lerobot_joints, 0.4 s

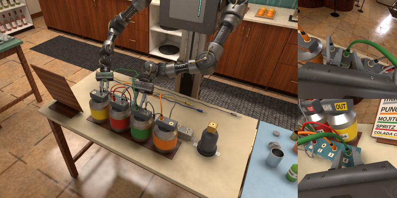R joints 6 48 -34 87 -13 0 42, 536 -354 98, 74 44 -51, 51 -86 0, 28. L joints 52 -1 -93 71 33 -79 67, 661 -15 216, 84 16 -51, 18 -98 0, 29. Torso joints 925. Base. Camera 1361 451 935, -67 -38 -63, -50 87 0
{"right_j1.pos": 5.6, "right_j2.pos": 48.2, "right_j3.pos": -33.6, "right_j4.pos": 86.5, "right_j5.pos": -13.0, "right_j6.pos": 0.3, "right_j7.pos": 41.8, "right_grip.pos": 26, "left_j1.pos": 52.1, "left_j2.pos": -0.6, "left_j3.pos": -92.7, "left_j4.pos": 70.6, "left_j5.pos": 33.2, "left_j6.pos": -78.7, "left_j7.pos": 66.5, "left_grip.pos": 26, "t1.pos": 925.2, "forward.pos": 0.0, "left.pos": 0.0, "turn_left.pos": 0.0}

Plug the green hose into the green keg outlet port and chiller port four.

{"right_j1.pos": -1.5, "right_j2.pos": 56.0, "right_j3.pos": -31.4, "right_j4.pos": 94.8, "right_j5.pos": -11.4, "right_j6.pos": -0.5, "right_j7.pos": 42.0, "right_grip.pos": 26, "left_j1.pos": 57.8, "left_j2.pos": 1.6, "left_j3.pos": -91.5, "left_j4.pos": 85.4, "left_j5.pos": 34.4, "left_j6.pos": -91.6, "left_j7.pos": 60.6, "left_grip.pos": 26, "t1.pos": 925.2, "forward.pos": 0.0, "left.pos": 0.0, "turn_left.pos": 0.0}
